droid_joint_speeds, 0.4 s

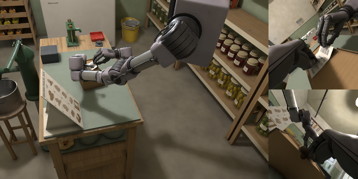R joints 9 5 57 -61 54 45, 565 -136 911, 68 49 -55, 28 51 81, 3, tips 16 32 123, 21 51 124, 5 49 124, -12 43 56, -28 40 51. L joints 38 -11 31 -125 51 89, 616 -83 895, 15 -32 -94, -38 86 -35, 0, tips 14 -48 121, 21 -53 126, 5 -50 124, -11 -51 122, -29 -52 110. Torso joints 549. Base. Camera -22 905 1726, 22 -72 -66, -94 -34 6

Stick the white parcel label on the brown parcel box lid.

[0.03, -0.03, -0.05, -0.01, 0.00, -0.02, 1.00, -0.001, 0.003, 0.000, 0.000, 0.000, 0.000, 0.000, 0.000, 0.000, 0.000, 0.000, 0.000, 0.000, 0.000, 0.000, 0.00, 0.00, 0.00, 0.00, 0.00, 0.00, 1.00, 0.000, 0.000, 0.000, 0.000, 0.000, 0.000, 0.000, 0.000, 0.000, 0.000, 0.000, 0.000, 0.000, 0.000, 0.000, 0.000, 0.000, 0.000, 0.000]
